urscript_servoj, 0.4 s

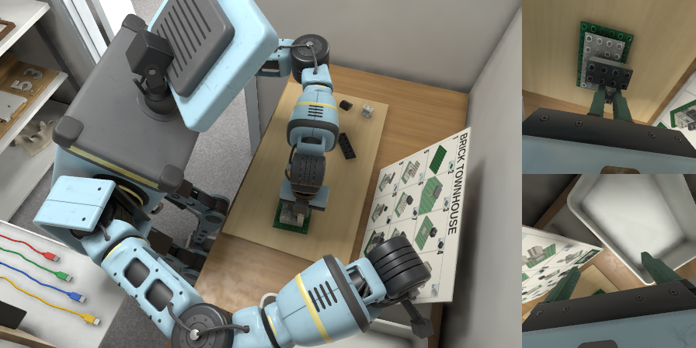R joints 132 34 -83 69 93 -106 67, 620 -268 214, -1 -1 -100, -52 -85 1, 110. L joints 128 8 -96 95 -84 85 -5, 453 -34 74, -2 1 -100, 100 -2 -2, 15. Torso joints 332. Base. Camera 490 -487 986, -16 51 -85, 97 23 -4
servoj([2.3105, 0.5965, -1.4433, 1.2012, 1.6243, -1.8468, 1.1727]) # right
rq_move(0) # right
servoj([2.2257, 0.1357, -1.6809, 1.6590, -1.4706, 1.4753, -0.0813]) # left
rq_move(221) # left
set_torso([0.332])
set_base([0.000, 0.000, 0.0000])

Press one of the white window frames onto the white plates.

rq_move(186) # left
set_base([0.000, 0.000, 0.0001])
